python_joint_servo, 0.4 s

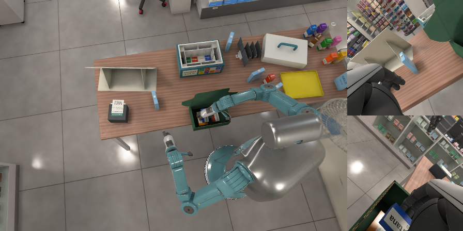R joints 58 15 -70 101 46 -67 12, 432 68 872, 0 0 -100, 45 89 0, 37, tips 16 19 125, 22 71 126, 4 70 126. L joints 6 47 21 131 58 -88 6, 418 361 981, 8 -3 -100, -96 26 -8, 96, tips 15 12 123, 21 -106 124, 4 -106 125. Torso joints 301. Base. Camera 221 487 2278, 23 -18 -96, -60 -80 0
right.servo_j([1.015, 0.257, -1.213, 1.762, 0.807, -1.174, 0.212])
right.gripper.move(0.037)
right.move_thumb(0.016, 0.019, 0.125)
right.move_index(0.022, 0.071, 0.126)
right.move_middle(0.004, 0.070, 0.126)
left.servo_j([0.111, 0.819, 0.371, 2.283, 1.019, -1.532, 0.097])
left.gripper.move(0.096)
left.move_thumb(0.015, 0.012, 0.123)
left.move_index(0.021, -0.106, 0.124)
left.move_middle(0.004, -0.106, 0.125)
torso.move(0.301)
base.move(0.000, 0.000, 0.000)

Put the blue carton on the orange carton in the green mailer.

right.servo_j([0.947, 0.256, -1.247, 1.680, 0.756, -1.070, 0.165])
right.gripper.move(0.022)
right.move_thumb(0.016, 0.031, 0.123)
right.move_index(0.021, 0.064, 0.124)
right.move_middle(0.004, 0.064, 0.124)
left.move_index(0.021, -0.105, 0.124)
